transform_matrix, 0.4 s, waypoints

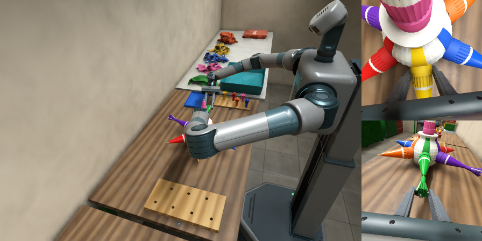R 594 -281 69, -12 87 -48, 99 14 0, 37. L 538 104 66, 5 -26 -97, -98 -18 0, 56. Base. Camera 285 1012 930, 31 -75 -59, -94 -34 -5
right matrix: -0.064 0.990 -0.124 0.594 0.472 0.140 0.870 -0.281 0.879 -0.003 -0.476 0.069; gripper: 0.037
left matrix: 0.177 -0.983 0.052 0.538 -0.949 -0.185 -0.255 0.104 0.260 -0.004 -0.965 0.066; gripper: 0.056
base: 0.000 0.000 0.000

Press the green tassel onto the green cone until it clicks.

right matrix: -0.064 0.990 -0.124 0.593 0.472 0.140 0.870 -0.274 0.879 -0.003 -0.476 0.070; gripper: 0.034
left matrix: 0.190 -0.981 0.048 0.539 -0.948 -0.196 -0.252 0.106 0.257 0.003 -0.966 0.067; gripper: 0.049
